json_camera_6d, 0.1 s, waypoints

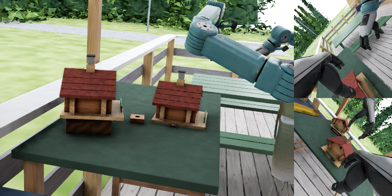R 474 -100 1540, -8 96 27, -99 -9 4, 61, tips 15 9 125, 21 85 126, 4 84 125. L 284 -181 1471, -9 96 27, -21 25 -95, 74, tips 15 -2 124, 22 -92 126, 4 -91 126. Base. Camera 497, 8 -96 -27
{"right": {"position": [0.474, -0.100, 1.540], "rotation": [-0.064, 0.266, -0.962, -0.995, -0.095, 0.040], "gripper": 0.061, "thumb": [0.015, 0.009, 0.125], "index": [0.021, 0.085, 0.126], "middle": [0.004, 0.084, 0.125]}, "left": {"position": [0.284, -0.181, 1.471], "rotation": [0.973, 0.143, -0.182, -0.213, 0.247, -0.945], "gripper": 0.074, "thumb": [0.015, -0.002, 0.124], "index": [0.022, -0.092, 0.126], "middle": [0.004, -0.091, 0.126]}, "base": [0.000, 0.000, 0.000]}

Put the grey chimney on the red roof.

{"right": {"position": [0.473, -0.100, 1.540], "rotation": [-0.064, 0.266, -0.962, -0.995, -0.094, 0.040], "gripper": 0.061, "thumb": [0.015, 0.009, 0.125], "index": [0.021, 0.085, 0.126], "middle": [0.004, 0.085, 0.125]}, "left": {"position": [0.291, -0.181, 1.470], "rotation": [0.973, 0.135, -0.186, -0.214, 0.240, -0.947], "gripper": 0.075, "thumb": [0.015, -0.002, 0.124], "index": [0.021, -0.092, 0.126], "middle": [0.004, -0.092, 0.126]}, "base": [0.000, 0.000, 0.000]}
